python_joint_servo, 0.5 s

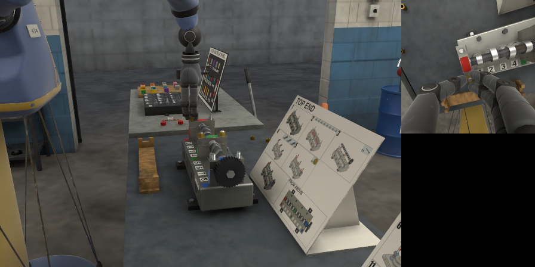R joints 116 27 -126 118 -59 9 -79, 665 -114 181, 0 0 -100, -27 -96 0, 3, tips 0 -14 176, 15 12 177, -15 12 177. Torso joints 743. Base. Camera 561 -1335 513, 10 94 -31, 99 -11 -2
arm.servo_j([2.022, 0.480, -2.208, 2.056, -1.025, 0.161, -1.378])
arm.gripper.move(0.003)
arm.move_thumb(0.000, -0.014, 0.176)
arm.move_index(0.015, 0.012, 0.177)
arm.move_middle(-0.015, 0.012, 0.177)
torso.move(0.743)
base.move(0.000, 0.000, 0.000)

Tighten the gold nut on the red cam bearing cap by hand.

arm.servo_j([1.970, 0.514, -2.132, 2.046, -1.100, 0.141, -0.433])
arm.gripper.move(0.000)
arm.move_thumb(0.000, -0.008, 0.174)
arm.move_index(0.015, 0.008, 0.176)
arm.move_middle(-0.015, 0.007, 0.176)
